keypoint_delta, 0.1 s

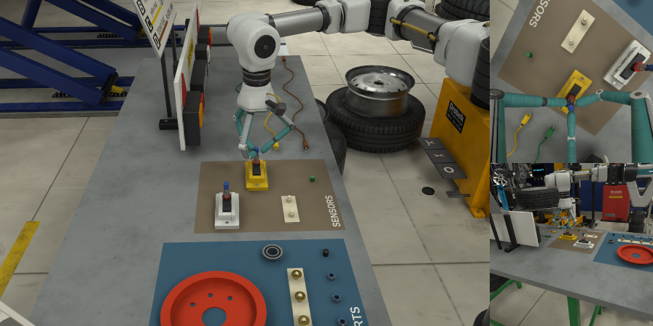R 22 600 891, 0 100 0, -99 0 -11, 18, tips 0 -15 168, 13 8 167, -13 8 168. Base. Camera 652, -1 56 83, 100 1 0

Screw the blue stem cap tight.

R500500500495500500506500501t500504500i497497500m503498500 B500500500
